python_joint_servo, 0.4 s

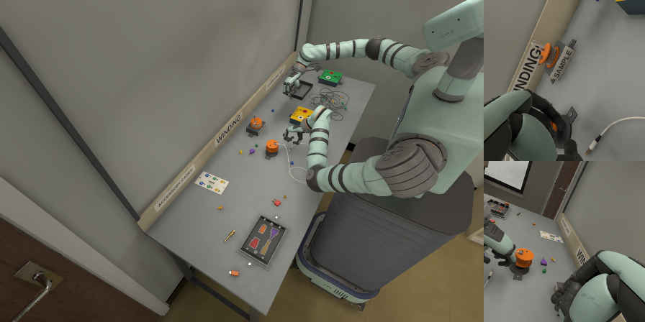R joints 59 60 -59 76 147 -68 -29, 522 -213 165, -22 31 -93, 49 86 17, 0, tips 18 37 68, 15 40 104, 5 36 63. L joints 42 -2 -56 84 35 -126 104, 430 -51 47, 0 27 -96, -100 -3 0, 7, tips 15 -25 91, 15 -54 92, 5 -36 62. Torso joints 297. Base. Camera 164 737 906, 36 -52 -77, -85 -53 -3
right.servo_j([1.032, 1.055, -1.036, 1.321, 2.571, -1.187, -0.504])
right.gripper.move(0.000)
right.move_thumb(0.018, 0.037, 0.068)
right.move_index(0.015, 0.040, 0.104)
right.move_middle(0.005, 0.036, 0.063)
left.servo_j([0.741, -0.036, -0.985, 1.462, 0.611, -2.199, 1.820])
left.gripper.move(0.007)
left.move_thumb(0.015, -0.025, 0.091)
left.move_index(0.015, -0.054, 0.092)
left.move_middle(0.005, -0.036, 0.062)
torso.move(0.297)
base.move(0.000, 0.000, 0.000)

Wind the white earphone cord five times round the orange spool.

right.servo_j([1.031, 1.056, -1.036, 1.321, 2.572, -1.187, -0.505])
right.move_thumb(0.018, 0.038, 0.068)
right.move_index(0.014, 0.039, 0.104)
left.servo_j([0.755, -0.025, -1.036, 1.409, 0.604, -2.128, 1.836])
left.move_thumb(0.015, -0.025, 0.090)
left.move_middle(0.005, -0.037, 0.062)
